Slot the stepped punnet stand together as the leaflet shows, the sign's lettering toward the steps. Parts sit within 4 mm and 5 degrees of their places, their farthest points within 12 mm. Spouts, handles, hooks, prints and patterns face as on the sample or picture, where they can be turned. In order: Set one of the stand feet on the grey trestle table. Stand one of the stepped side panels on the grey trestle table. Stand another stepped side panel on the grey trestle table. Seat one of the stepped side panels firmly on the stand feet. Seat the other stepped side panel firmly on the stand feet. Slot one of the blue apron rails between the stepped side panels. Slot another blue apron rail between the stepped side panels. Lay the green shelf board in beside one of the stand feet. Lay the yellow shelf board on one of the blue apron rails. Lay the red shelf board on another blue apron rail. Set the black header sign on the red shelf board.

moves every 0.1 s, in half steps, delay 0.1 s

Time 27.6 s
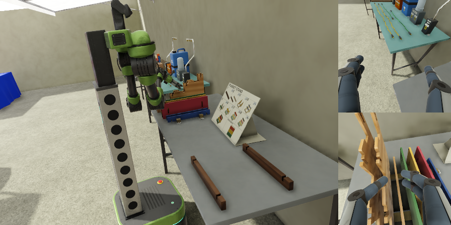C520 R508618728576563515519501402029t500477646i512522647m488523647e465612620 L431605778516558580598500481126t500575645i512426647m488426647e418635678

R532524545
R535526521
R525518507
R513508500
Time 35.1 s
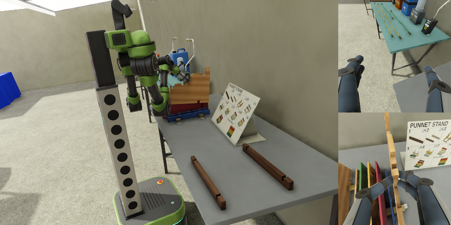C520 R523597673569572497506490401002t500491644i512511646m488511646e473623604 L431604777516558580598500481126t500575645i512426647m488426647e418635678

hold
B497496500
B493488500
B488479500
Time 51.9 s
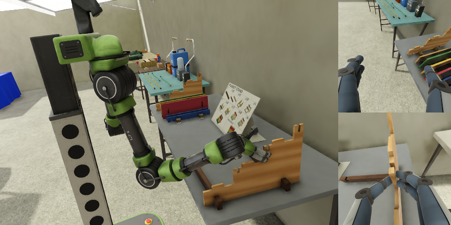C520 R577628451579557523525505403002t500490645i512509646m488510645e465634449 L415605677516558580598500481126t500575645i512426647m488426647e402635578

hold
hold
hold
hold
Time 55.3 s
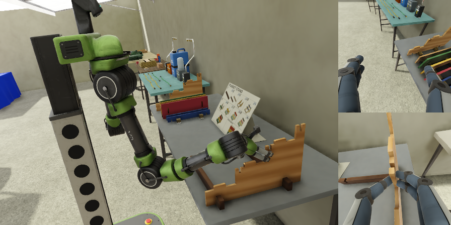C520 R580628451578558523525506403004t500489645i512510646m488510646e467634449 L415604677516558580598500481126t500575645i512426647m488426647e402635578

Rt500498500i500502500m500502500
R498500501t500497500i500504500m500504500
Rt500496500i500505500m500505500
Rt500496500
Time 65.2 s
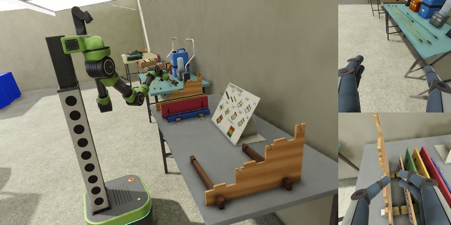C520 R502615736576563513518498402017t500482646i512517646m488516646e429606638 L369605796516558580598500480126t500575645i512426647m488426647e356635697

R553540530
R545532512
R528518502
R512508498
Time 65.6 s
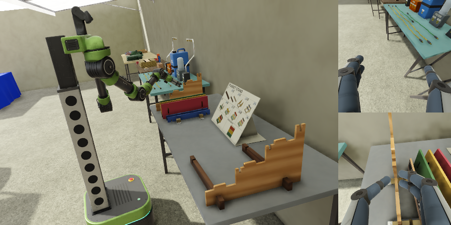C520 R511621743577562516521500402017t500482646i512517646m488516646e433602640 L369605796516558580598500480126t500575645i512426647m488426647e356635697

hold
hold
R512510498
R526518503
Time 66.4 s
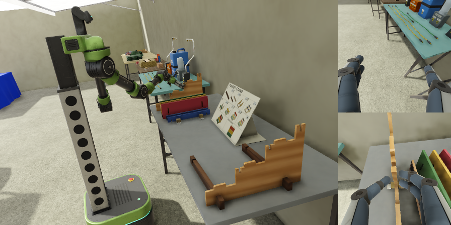C520 R517626744577562517522500402017t500482646i512517646m488516646e436598641 L369605796516558580598500480126t500575645i512426647m488426647e356635697

R501500498
hold
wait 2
Rt500505500i500496500m500496500
hold
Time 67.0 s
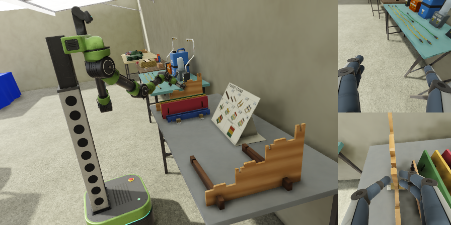C520 R517627744577562517522500402017t500482646i512517646m488516646e437598641 L369605796516558580598500480126t500575645i512426647m488426647e356635697

Rt500505500i500496500
Rt500505500i500495500m500496500
Rt500505500m500496500
Rt500503500i500495500
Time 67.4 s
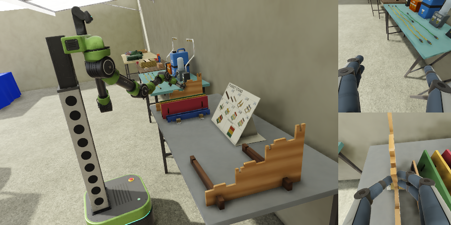C520 R517626744577562517522500402006t500489646i512512647m488512647e436598641 L369605796516558580598500480126t500575645i512426647m488426647e356635697

Rt500506497i500496498m500496498
Rt500517490i500487494m500488494
Rt500527483i500479489m500480490
Rt500528482i500477488m500478489
hold
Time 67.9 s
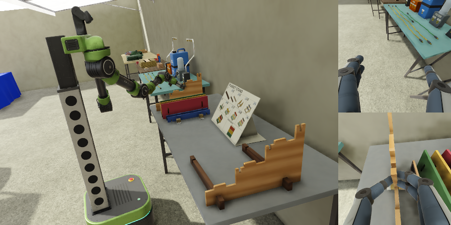C520 R517627744577562517522500402002t500491644i512511646m488511646e437598641 L369605796516558580598500480126t500575645i512426647m488426647e356635697

hold
Rt500526484m500478489
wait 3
R499486496
R499470496
R499454498
R499450498
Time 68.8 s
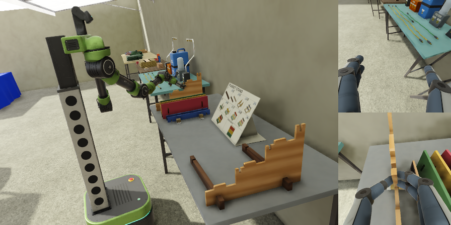C520 R518624744577562517522500402002t500491644i512511646m488511646e437598641 L369605796516558580598500480126t500575645i512426647m488426647e356635697

R498456499
R497472497
hold
hold
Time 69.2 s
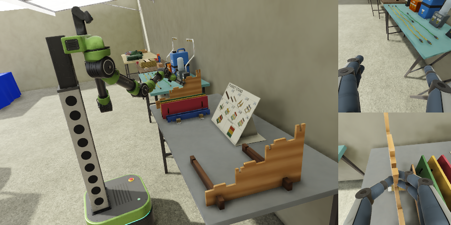C520 R517619744577562517522500402002t500492644i512511646m488511646e437597642 L369605796516558580598500480126t500575645i512426647m488426647e356635697

hold
R499478496
R502460491
R514436477503502503500
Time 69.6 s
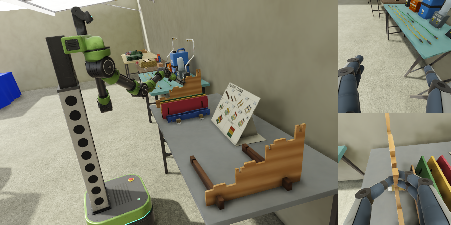C520 R518616744577562517522500402002t500492644i512511646m488511646e437597642 L369605796516558580598500480126t500575645i512426647m488426647e356635697

R525422457504504507500
R540412432507504510500t500525485i500476487m500477488
R545408413508502512500
R548410396510502512500
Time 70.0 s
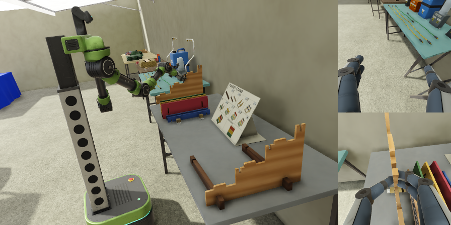C520 R522605737575564518520504402002t500491644i512511646m488511646e441597639 L369605796516558580598500480126t500575645i512426647m488426647e356635697

R545416386510500512500
R538422376511498509500
R530428370510496505500
R523436366509496502500
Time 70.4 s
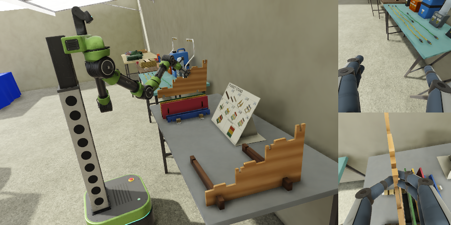C520 R530591716570568523521511403002t500491644i512511646m488511646e447602631 L369605796516558580598500480126t500575645i512426647m488426647e356635697

R518442363506496500500
R512450359506498500500
R507458356506498498500
R502464353
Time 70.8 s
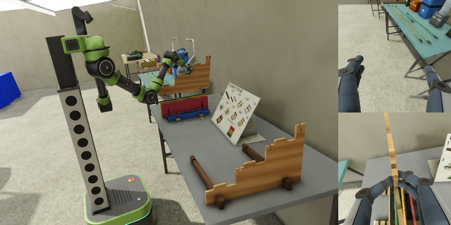C520 R533582694570566527523515404002t500491644i512511646m488511646e451607620 L369605796516558580598500480126t500575645i512426647m488426647e356635697

R498472352503500497500
R495478351503502497500
R493484352503502495500
R491490350501504498500
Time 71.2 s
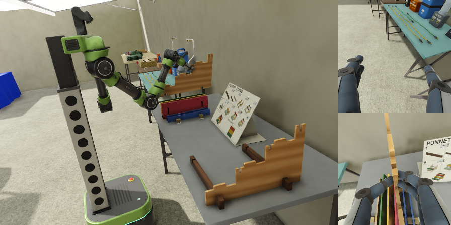C520 R533578673571565528523517404002t500491644i512511646m488511646e452613608 L369605796516558580598500480126t500575645i512426647m488426647e356635697

R491496350501506498500
R491500350502508499500
R491504352500510500500
R493508352500510500500
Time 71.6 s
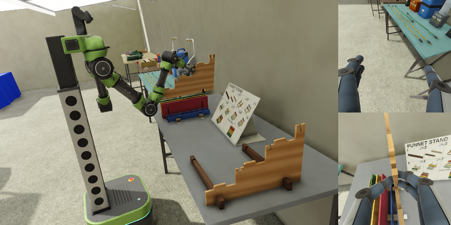C520 R531578645573563527520517404002t500491644i512511646m488511646e451618596 L369605796516558580598500480126t500575645i512426647m488426647e356635697

R493512352499512502500t500524486m500476487
R498516352499512502500
R500516354499514504500
R503518355499514504500
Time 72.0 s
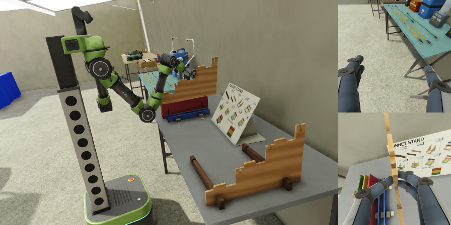C520 R531580621574564521514517402002t500491644i512511646m488511646e449622584 L369604796516558580598500480126t500575645i512426647m488426647e356635697

R506520354499516504500
R509522355499514504500
R513522356499514504500
R518522357497512505500
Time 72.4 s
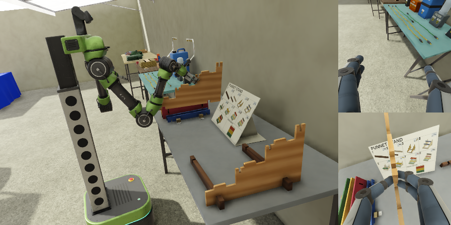C520 R532584600574566516506517402002t500491644i512511646m488511646e447624573 L369604796516558580598500480126t500575645i512426647m488426647e356635697

R522522358497512505500
R527522358497510503500
R529522360497508503500
R533522361494506502500
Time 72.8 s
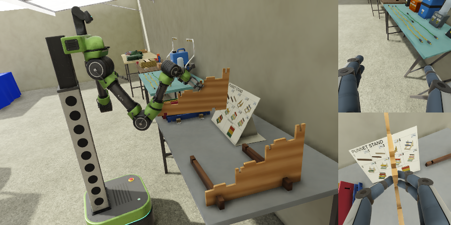C520 R537588574573568510499515401002t500491644i512511646m488511646e447623563 L369604796516558580598500480126t500575645i512426647m488426647e356635697

R535522360494504502500
R538522361494502500500
R540524363491500498500
R545524365491496497500
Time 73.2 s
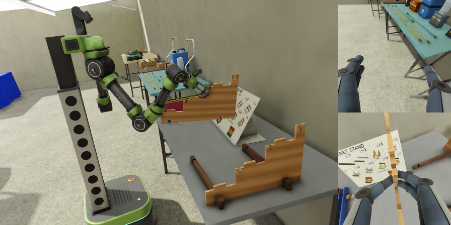C520 R543592554573568507498513401002t500491644i512511646m488511646e449619553 L369604796516558580598500480126t500575645i512426647m488426647e356635697

R552526367488494495500
R560530373485488492500
R565536382483484491500
R568548405482480489500
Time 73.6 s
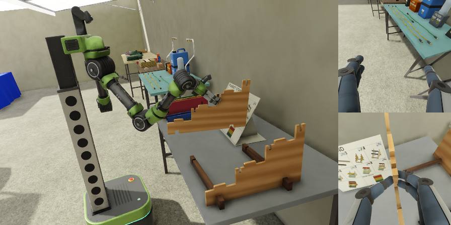C520 R553597532574567506503506400002t500491644i512511646m488511646e453613543 L369604796516558580598500480126t500575645i512426647m488426647e356635697

R562558429482480489500
R546566459487484491500
R527568479490490495500t500524487
R511560495
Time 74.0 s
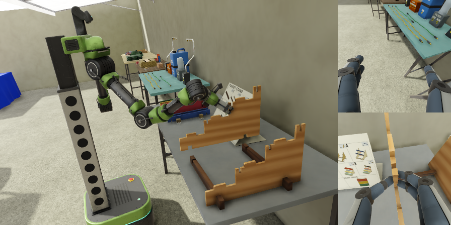C520 R563607520577563509514497401002t500491644i512511646m488511646e456609539 L370604795516558580598500480126t500575645i512426647m488426647e356635697

R502548499
R499528502
hold
hold
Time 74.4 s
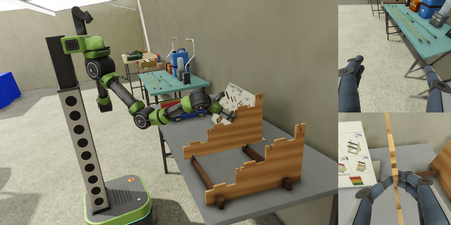C520 R564616519577563509515495401002t500491644i512511646m488511646e455610540 L369604795516558580598500480126t500575645i512426647m488426647e356635697

hold
R496496501
hold
hold
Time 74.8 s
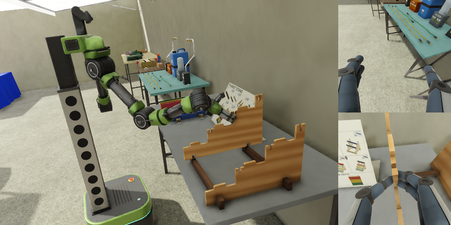C520 R564616520577563508515495401002t500491644i512511646m488511646e455610540 L369604795516558580598500480126t500575645i512426647m488426647e356635697

hold
R495494504
hold
hold
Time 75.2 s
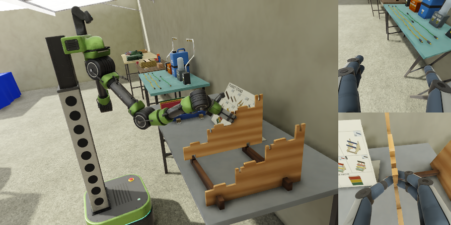C520 R564616520577563508515495401002t500491644i512511646m488511646e455610540 L369604795516558580598500480126t500575645i512426647m488426647e356635697

hold
hold
R499500502
R499502502t500523487i500476486m500475486
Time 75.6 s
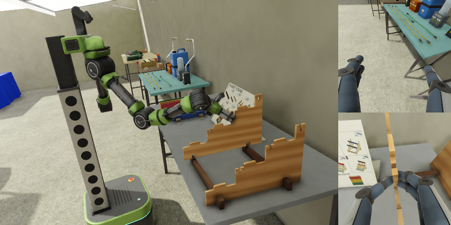C520 R564616520577563508515495401002t500491644i512511646m488511646e455611540 L369604795516558580598500480126t500575645i512426647m488426647e356635697

R499504504
R499504502502498499500
R499502502
hold
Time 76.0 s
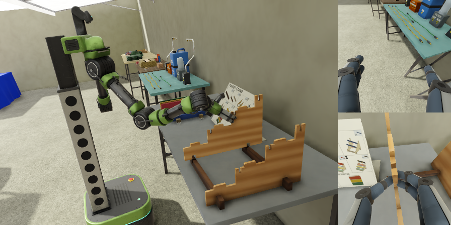C520 R564617520577563509515495401002t500491644i512510646m488511646e455611541 L369604795516558580598500480126t500575645i512426647m488426647e356635697

hold
hold
R498498501
R498500501500502500500
R498506501
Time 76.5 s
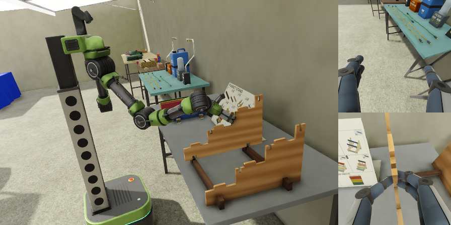C520 R564617520577563510516496401002t500491644i512510646m488511646e455611541 L369604795516558580598500480126t500575645i512426647m488426647e356635697

R498510501
R498512501
R498512501
R498510501499500502500
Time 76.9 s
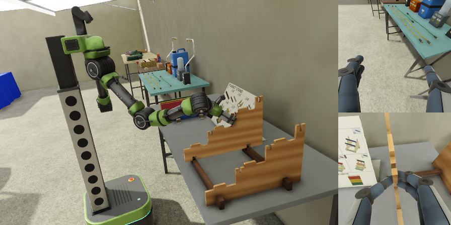C520 R565619520577563509515496401002t500491644i512510646m488511645e454611541 L369604795516558580598500480126t500575645i512426647m488426647e356635697

hold
R498498501
R498496501500500500500
hold
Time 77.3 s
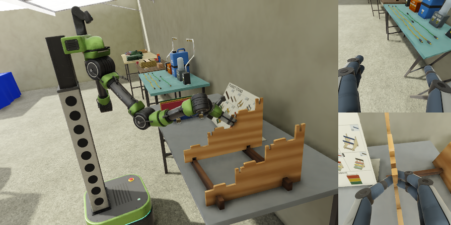C520 R565621520577563509515496401002t500491644i512510646m488511645e454611541 L369604795516558580598500480126t500575645i512426647m488426647e356635697

hold
R498498501
R498500501
R498504501501500502500
R498504501
hold
R498500499
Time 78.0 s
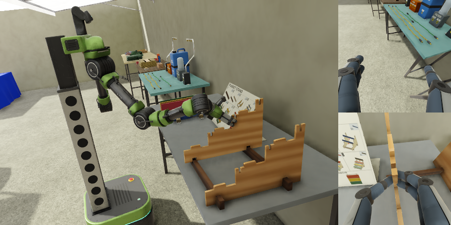C520 R565622520576564509515496401002t500491644i512510646m488511645e455611541 L369604796516558580598500480126t500575645i512426647m488426647e356635697

hold
hold
R496500499
R496502499498500501500
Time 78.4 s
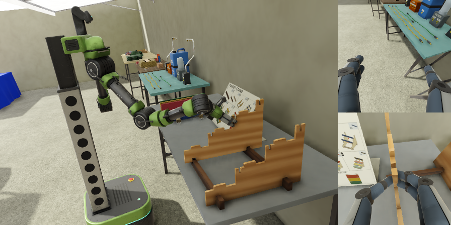C520 R565622520576564509515496401002t500491644i512510646m488511645e455611541 L369604796516558580598500480126t500575645i512426647m488426647e356635697

R496504499
R496504499
R498508501
R498510501
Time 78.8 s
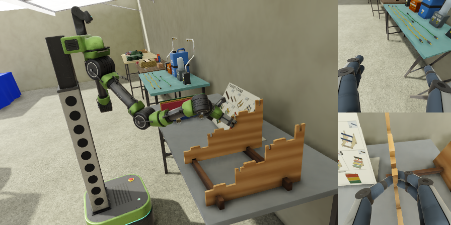C520 R564622520576564509515495401002t500491644i512510645m488510645e454611541 L369604796516558580598500480126t500575645i512426647m488426647e356635697

R500510500501500502500
hold
hold
hold
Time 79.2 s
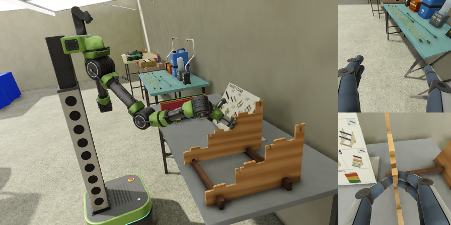C520 R565624520576565509515496401002t500491644i512510645m488510645e454611541 L369604796516558580598500480126t500575645i512426647m488426647e356635697

hold
R496502499499500498500
R494502500t500523488m500475486
R494504500501500496500
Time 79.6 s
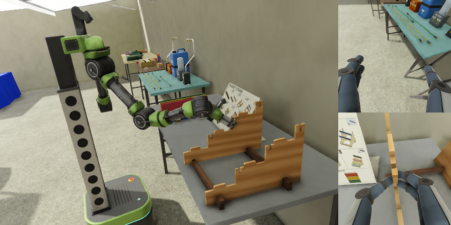C520 R564624520576564509515496401002t500491644i512510645m488510645e454611541 L369604796516558580598500480126t500575645i512426647m488426647e356635697

R494504500501500496500
R493504498501500496500
R493504498501500496500 L498500501
hold
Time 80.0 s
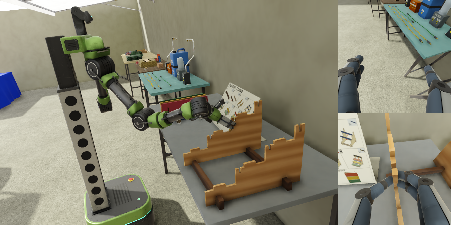C520 R563625520578562509516496401002t500491644i512510645m488510645e453613541 L369604796516558580598500480126t500575645i512426647m488426647e356635697

hold
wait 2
R500508500
R501514502
R501520502
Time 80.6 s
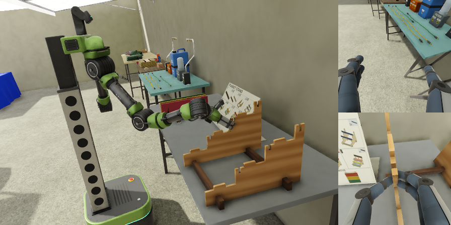C520 R563625520578562510515496401002t500491644i512510645m488510645e452613541 L369604796516558580598500480126t500575645i512426647m488426647e356635697

R502526501
R504532501499500502500
R504526501
R498518501
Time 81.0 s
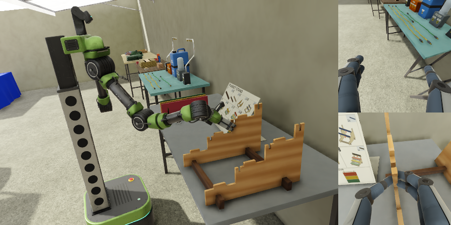C520 R564628520578562509516495401002t500491644i512510645m488510645e452613542 L369605796516558580598500480126t500575645i512426647m488426647e356635697

R496516499
hold
hold
hold
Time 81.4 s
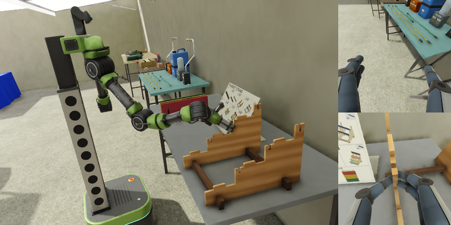C520 R563629520578562509516495401002t500491644i512510645m488510645e452614542 L369604796516558580598500480126t500575645i512426647m488426647e356635697

hold
R502512499500502500500
R502516499499502498500
R502518499
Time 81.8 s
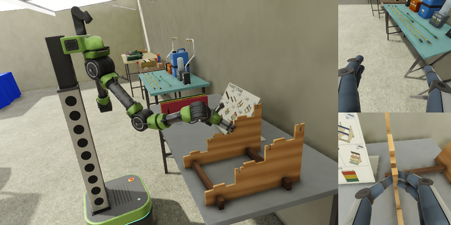C520 R563629520578561509515495401002t500491644i512510645m488510645e451614542 L369604796516558580598500480126t500575645i512426647m488426647e356635697

hold
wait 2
R500508500501500502500t500512495i500487494m500487494
R498500501t500500501i500499500m500499500
R498498501t500498500i500501500m500501500
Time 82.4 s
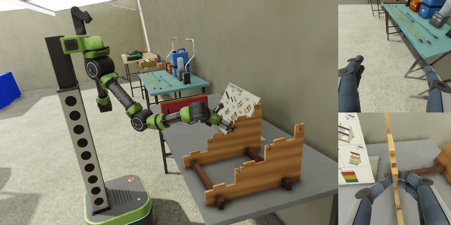C520 R563629520579561509515494401004t500490645i512511646m488511645e451614542 L369605796516558580598500480126t500575645i512426647m488426647e356635697

Rt500497500i500502500m500502500
Rt500497499i500503499m500503499
R496496501t500497500
R489488499t500498500i500502500m500502500
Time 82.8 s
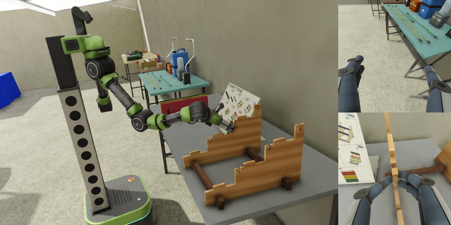C520 R563629520578561509515495401009t500487644i512514645m488514645e451614543 L369604796516558580598500480126t500575645i512426647m488426647e356635697

R480480496t500497501m500501501
R471466492t500497501i500502501m500501501
R469452493t500497501m500501501
R475442495m500501501
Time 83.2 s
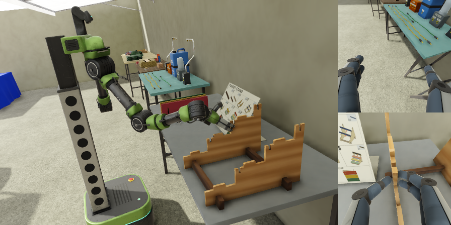C520 R560626519579561508515495401014t500484645i512515646m488515646e449615542 L369604796516558580598500480126t500575645i512426647m488426647e356635697

R487442498
R496450499t500499500m500501500
R498460501
R498476501
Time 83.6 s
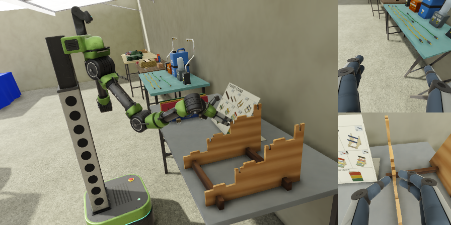C520 R558617519579561508515494401017t500482646i512516646m488517646e450614541 L369604796516558580598500480126t500575645i512426647m488426647e356635697

hold
hold
hold
hold
